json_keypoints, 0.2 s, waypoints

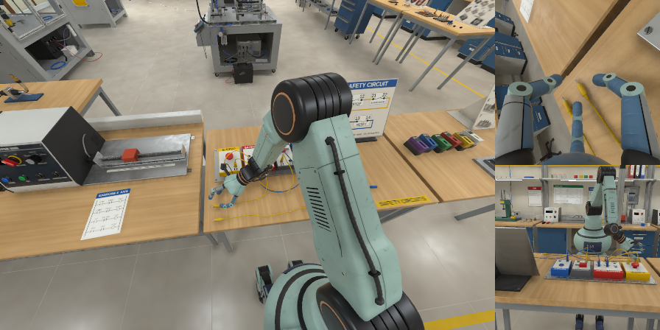R 364 285 48, -12 73 -67, 12 -66 -74, 54, tips 0 -35 147, 31 17 147, -31 17 147. Base. Camera 45 200 716, 58 -8 -81, -14 -99 0
{"arm": {"points": [378.2, 197.0, 129.0, 359.8, 309.2, 75.6, 368.5, 259.9, 20.7], "thumb": [0.0, -35.1, 146.6], "index": [30.5, 17.3, 146.5], "middle": [-30.6, 17.3, 146.5]}, "base": [0.0, 0.0, 0.000]}

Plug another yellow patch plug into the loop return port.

{"arm": {"points": [354.3, 194.4, 135.0, 340.8, 307.3, 81.5, 347.3, 257.7, 26.8], "thumb": [0.0, -34.8, 146.6], "index": [30.6, 17.5, 146.5], "middle": [-30.7, 17.5, 146.5]}, "base": [0.0, -0.1, 0.000]}
